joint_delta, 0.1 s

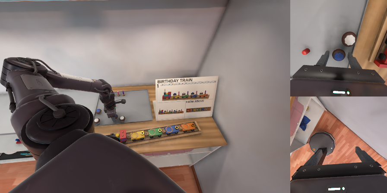R joints 27 121 -29 144 -68 17 133, 263 -360 272, 0 0 -100, 0 -100 0, 110. L joints 72 94 -114 100 -48 -6 56, 277 505 29, 0 0 -100, -61 -79 0, 61. Torso joints 771. Base. Head 42 48. Camera 110 54 720, 49 45 -74, 67 -74 0

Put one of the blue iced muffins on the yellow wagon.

L500499500500500500500473 B500500500
